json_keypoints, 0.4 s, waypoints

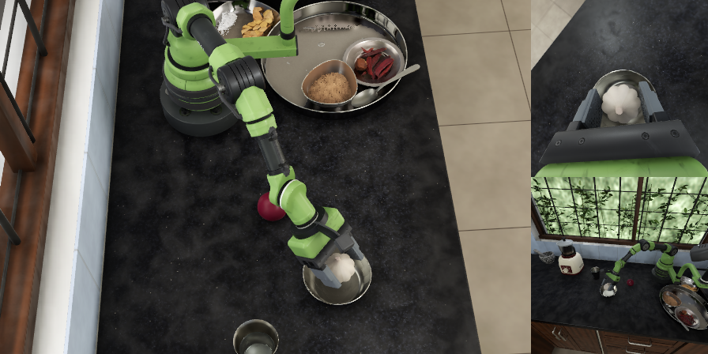R 448 255 83, 42 49 -77, 76 -65 0, 57. Camera 1074 167 1373, -54 -3 -84, 4 100 -5
{"arm": {"points": [397.3, 196.2, 175.4, 418.3, 279.9, 83.5, 476.8, 229.5, 83.4]}}

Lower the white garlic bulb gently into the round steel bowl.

{"arm": {"points": [397.3, 196.2, 140.4, 419.0, 279.3, 48.5, 476.1, 230.1, 48.4]}}
